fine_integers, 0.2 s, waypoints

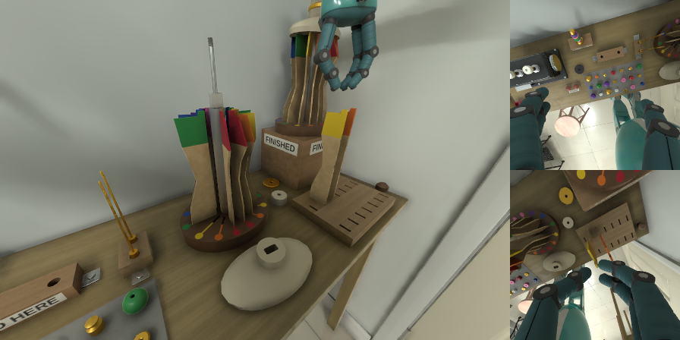R 477 -297 1058, -15 -4 -99, -11 -99 6, 9, tips 0 -14 145, 12 13 146, -12 13 146. L 340 322 1126, 1 -1 -100, 0 -100 1, 126, tips 0 75 145, 12 -74 147, -12 -74 147. Base. Head -19 27. Camera 194 -30 1054, 84 -29 -45, -32 -95 0
47720,-29712,105786,30772,-1793,-2270,949,0,-1367,14528,1152,1301,14637,-1151,1282,14638,34008,32209,112649,31364,30,158,12610,0,7514,14544,1152,-7407,14654,-1151,-7407,14654,0,0,0,-3303,4712

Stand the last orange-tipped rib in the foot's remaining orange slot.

47785,-31456,105286,30595,1960,-2145,950,0,-1379,14526,1152,1313,14633,-1151,1293,14634,33999,32201,112652,31366,29,158,12610,0,7514,14544,1151,-7407,14654,-1151,-7407,14654,-6,-12,0,-3288,4692
